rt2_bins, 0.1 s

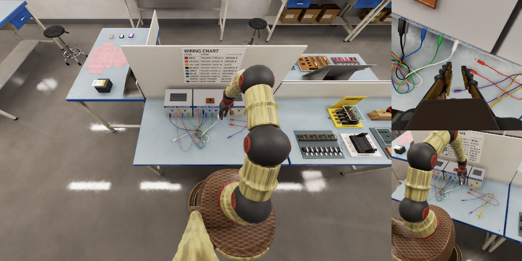R 656 -34 119, 3 -2 -100, 40 -92 4, 26. Base. Head 0 63. Camera 40 192 1084, 45 0 -89, 0 -100 0

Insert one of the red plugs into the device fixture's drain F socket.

0 130 118 125 125 126 161 205 128 128 128 128 128
